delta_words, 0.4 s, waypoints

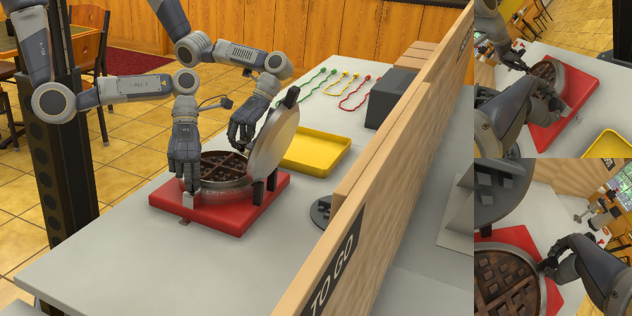R -93 582 966, 0 100 0, 7 0 -100, 22, tips 17 29 124, 24 65 125, 5 67 125, -10 40 63, -21 39 57. L 30 582 1190, 0 100 0, 76 0 65, 24, tips 14 -28 124, 24 -67 125, 6 -68 125, -10 -40 65, -21 -39 59. Base. Camera 1484, 1 47 88, 100 -3 0

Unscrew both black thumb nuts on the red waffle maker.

R left 2 up 1 ccw 52 close 15t499525490i498488496m500485494r500500495l500501496 L left 1 up 1 away 1 ccw 51 close 16t506472489i498515495m499514494r500500496l501500497 B500500500
